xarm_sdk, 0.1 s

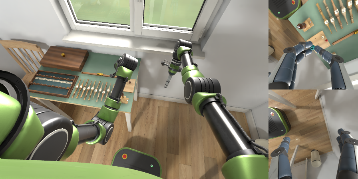R 680 -56 166, 9 1 -100, 99 -14 9, 126, tips 0 -75 146, 12 74 147, -12 74 147. L 552 239 193, 1 0 -100, 52 85 0, 4, tips 0 11 145, 12 -11 147, -12 -10 147. Camera 100 20 913, 48 15 -86, 29 -96 0
right.set_servo_cartesian([680.3, -56.0, 165.7, 174.9, -1.5, 81.8])
right.set_gripper_position(850)
right.move_thumb(0.0, -74.8, 145.6)
right.move_index(11.5, 73.6, 146.7)
right.move_middle(-11.5, 73.6, 146.7)
left.set_servo_cartesian([551.6, 239.4, 192.8, 179.8, 0.4, 148.4])
left.set_gripper_position(29)
left.move_thumb(0.0, 11.3, 145.0)
left.move_index(11.5, -10.5, 146.6)
left.move_middle(-11.5, -9.9, 146.8)

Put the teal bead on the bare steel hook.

right.set_servo_cartesian([680.2, -56.0, 165.8, 174.9, -1.5, 81.8])
left.set_servo_cartesian([517.2, 228.3, 209.4, 180.1, -0.1, 148.4])
left.set_gripper_position(0)
left.move_thumb(0.0, 7.7, 144.4)
left.move_index(11.5, -8.4, 145.8)
left.move_middle(-11.5, -7.7, 145.9)
